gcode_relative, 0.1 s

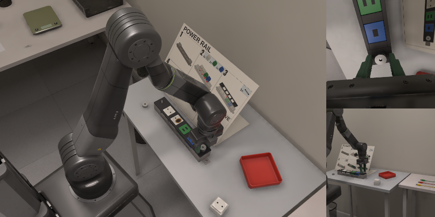R 425 -193 64, 0 0 -100, 96 -26 0, 36. Camera -56 -481 1005, 42 44 -80, 72 -69 0

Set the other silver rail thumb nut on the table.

G91 G1 X0.0 Y0.0 Z0.0 A0.0 B0.1 C-3.2 S0.2
